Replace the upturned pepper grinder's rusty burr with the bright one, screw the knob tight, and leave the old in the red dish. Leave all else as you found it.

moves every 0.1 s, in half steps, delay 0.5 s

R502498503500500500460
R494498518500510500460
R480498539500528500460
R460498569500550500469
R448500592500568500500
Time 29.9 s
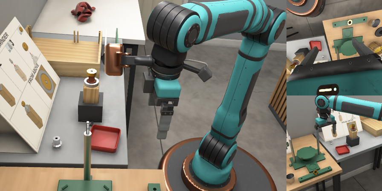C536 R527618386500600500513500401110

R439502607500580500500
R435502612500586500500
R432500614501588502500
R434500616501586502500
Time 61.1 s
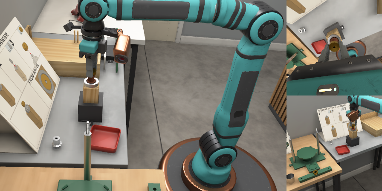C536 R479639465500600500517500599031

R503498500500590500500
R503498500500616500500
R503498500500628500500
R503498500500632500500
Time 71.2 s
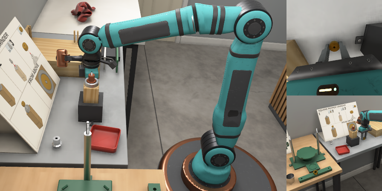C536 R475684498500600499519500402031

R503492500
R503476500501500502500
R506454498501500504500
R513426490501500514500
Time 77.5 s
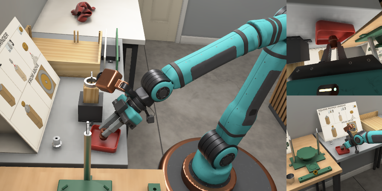C536 R493675431431566469541500409019

hold
hold
hold
R504494502
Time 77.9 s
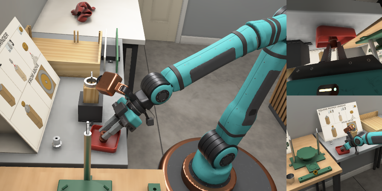C536 R493677431431566469541500409019

R508480504
R512464506
R505452503500504500500
R490450497500510500500
R467458490500520500500
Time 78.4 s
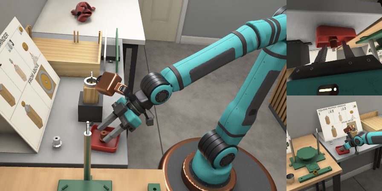C536 R493677431431566469541500409047

R446464484500530500500
R434472481500536500500
R427474479500544503500
R423478477500550503500
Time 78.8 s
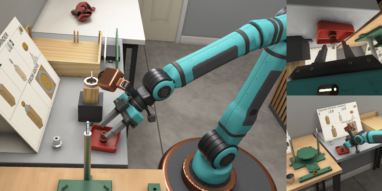C536 R494672432431566469540500409047

R416482474500556503500
R409486472500558503500
R415490473501550504500
R430494476501538504500
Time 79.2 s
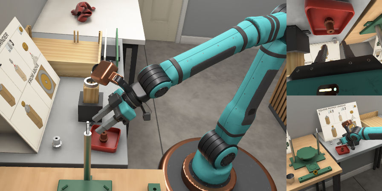C536 R486666430428566481526500403047

R455496485500522503500
R478496495
R496496501500504500500
hold
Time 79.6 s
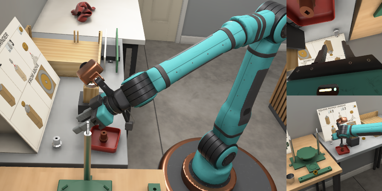C536 R471663425425566504494500400047

R501498502
hold
hold
hold
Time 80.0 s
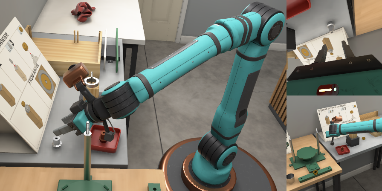C536 R461662422426564518476499403047

hold
hold
R497522505
R492546506
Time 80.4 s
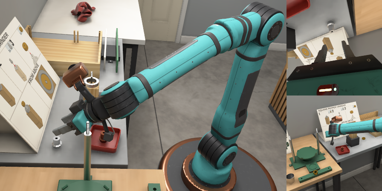C536 R461662422426565518476500403047

R487564506
R487562506
R488552504
R489542506
R494526502
hold
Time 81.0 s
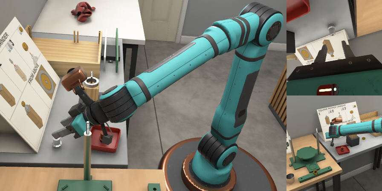C536 R460667422426565518476500403047

R501498502
hold
hold
R501498502500500500460
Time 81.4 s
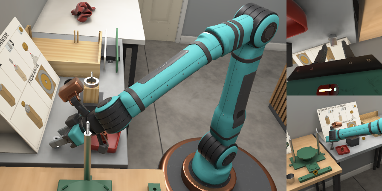C536 R457677423426565518476500403047

R501498502500500500460
R501498502500500500460
hold
R501492502
R504472505
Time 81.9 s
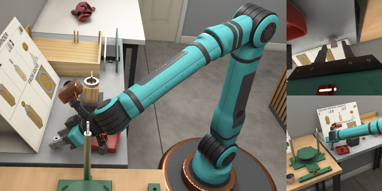C536 R457678423426565518476500403047

R505446509
R510416525
R515398542500498503500
R521390555500496503500
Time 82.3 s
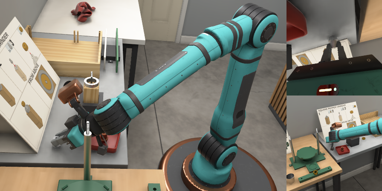C536 R457678423426565518476500403020

R527390563500496503500
R528394567500496503500
R530396570501496504500
R534402575
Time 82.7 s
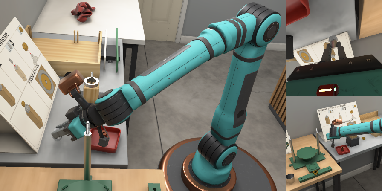C536 R458668425426565518476500403020

R539406579501498502500
R543412583
R547420588500500497500
R551438590
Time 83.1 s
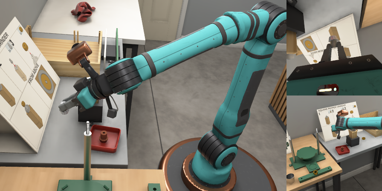C536 R462649436425564516479499402020

R552458586500500497500
R543486568
R530508545
R515516522
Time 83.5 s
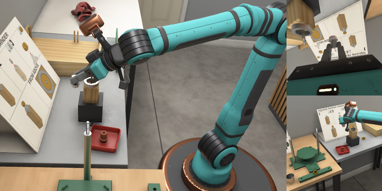C536 R468633450424563515480500402020

hold
hold
hold
hold
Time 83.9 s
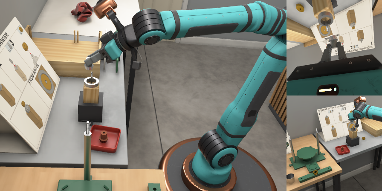C536 R477627464425564515481500402020

hold
hold
R502496499
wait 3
R506502501
R508508501
R507514499
R504518499
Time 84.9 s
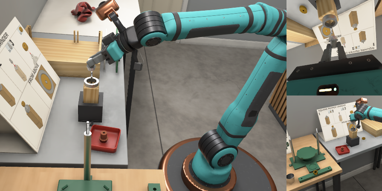C536 R478629466425564515480500402020

R502522499
R501526502
R501528502
R503528500
R503518500
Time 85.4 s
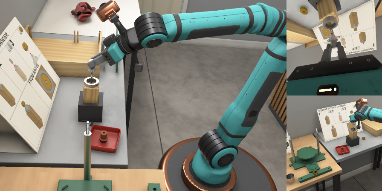C536 R478630466425564515480500402020

R503508500
hold
hold
R503510500
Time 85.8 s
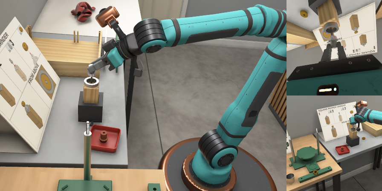C536 R478635466425564515480500402020

R503524500
R503530500
R503526500
R503514500
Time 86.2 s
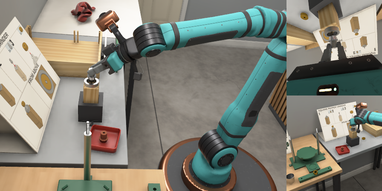C536 R478638466425564515480500402020

hold
hold
hold
R500500500499500498532
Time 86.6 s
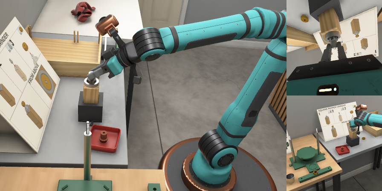C536 R478643466425564515480500402020

hold
hold
R503498500
hold
hold
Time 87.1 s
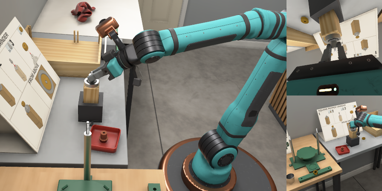C536 R478643466425564515480500402023

R512492499
R532482495
R554480501500498497500
R573488511500496487500
R573516537501492472500
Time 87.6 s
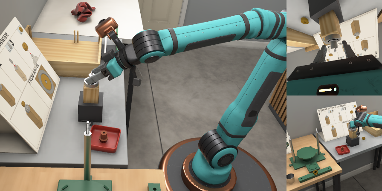C536 R478644466425565515480500402052

R565548566499486457500
R540572586501480446500
R511584591499478440500
R477584587499476437500
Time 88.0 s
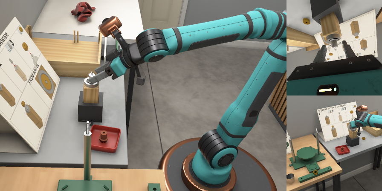C536 R483642465425565515481500402052

R452584581499476434500
R434576575499476437500
R422572566500476442500
R425562554500480452500
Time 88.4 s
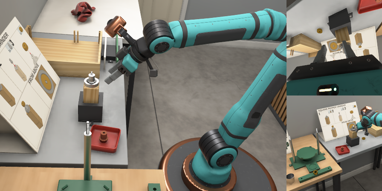C536 R494650477444582509490504401052

R439550538500486464500
R460534524500492477500
R480516510
hold
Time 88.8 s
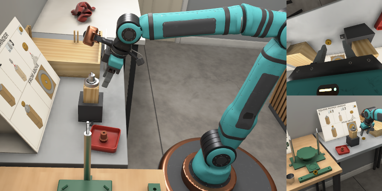C536 R486665491478598501507503400052

hold
hold
hold
hold
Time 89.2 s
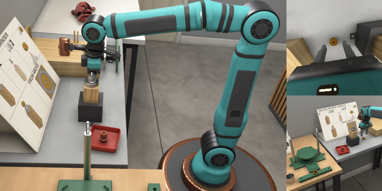C536 R475674498500600500516500401052

R503520500
R503542500500498500500
R502554499
R502546499
R502528499
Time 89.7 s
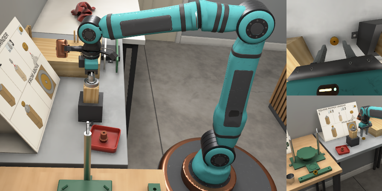C536 R475674498500600500516500401052

hold
hold
R503498500
hold
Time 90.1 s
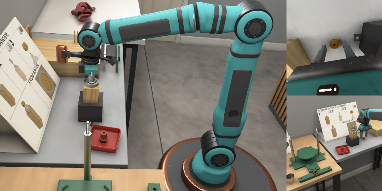C536 R475682498501600500517500401052

R503498500500500500460
R502498499500500500460
R502498499500500500460
R502498499500500500468
R502494499500498500500
R502470499500488500500
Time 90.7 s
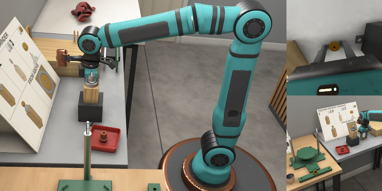C536 R475684498500600500517500401052

R502442499501470502500
R502410496500440503500
R502394493498412501500
R500392490500392500500
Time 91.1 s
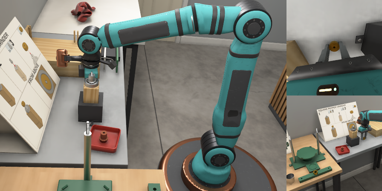C536 R475684498500600500517500402031

R499396486500386500500
R500404480500384500500
R500408477499384498500
R502412473499384498500
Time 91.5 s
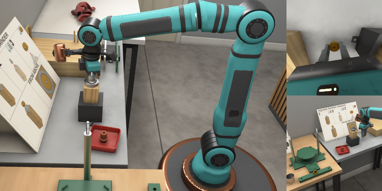C536 R475673497500600500540500408031

R501416469500384500500
R502420460500384500500
R503424452500382500500
R507432441500382500500
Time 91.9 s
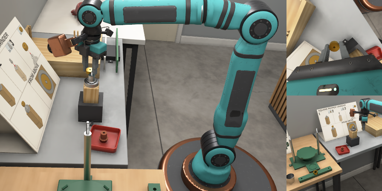C536 R474655495499600500590501456031

R511442430500384500500
R519462414500386500500
R525484406502392499500
R527508418500410497500
